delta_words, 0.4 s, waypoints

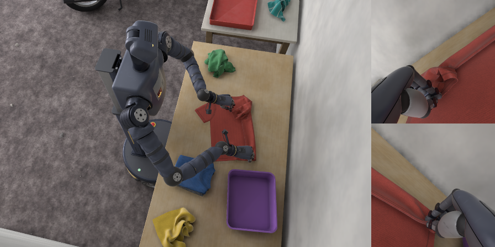R 318 1576 591, 34 94 0, 94 -34 1, 0, tips 15 44 124, 22 52 126, 2 48 125, -12 47 121, -27 49 109. L 232 1573 887, 34 94 0, -94 34 -1, 0, tips 12 -46 121, 24 -50 126, 3 -52 126, -12 -51 122, -28 -53 109. Base. Camera 2382, -2 89 45, 100 2 0

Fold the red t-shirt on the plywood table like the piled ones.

R right 2 down 1 tipleft 6 open 25t500481500i499516499m502520500r500522502l499518500 L left 3 up 7 away 3 tipleft 3 open 25t499521502i500485500m499485500r499485500l500487501 B500500500
